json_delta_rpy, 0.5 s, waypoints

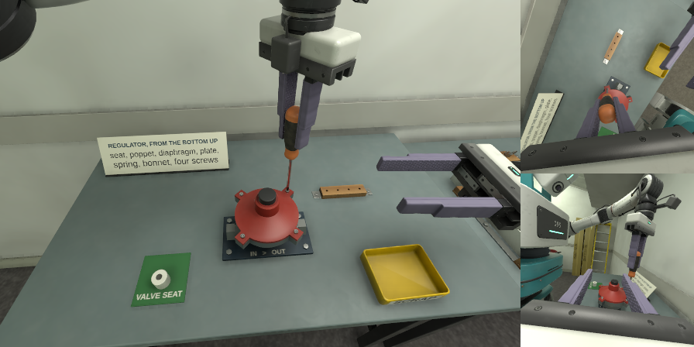R 374 -201 240, 0 100 0, 100 0 0, 70. L 476 -58 249, 0 -1 -100, -76 -65 0, 29. Base. Head 0 46. Camera 150 0 490, 70 0 -72, 0 -100 0

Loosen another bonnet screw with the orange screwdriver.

{"right": {"position": {"x": 0.6, "y": -0.2, "z": -0.2}, "rotation": {"roll": 0.1, "pitch": 0.0, "yaw": -0.1}}, "left": {"position": {"x": -1.3, "y": -1.1, "z": -2.9}, "rotation": {"roll": 0.3, "pitch": 0.3, "yaw": 67.3}, "grip": 0.00}, "base": {"forward": -0.1, "left": 0.0, "turn_left": 0.0}, "head": {"pan": -0.1, "tilt": -0.1}}
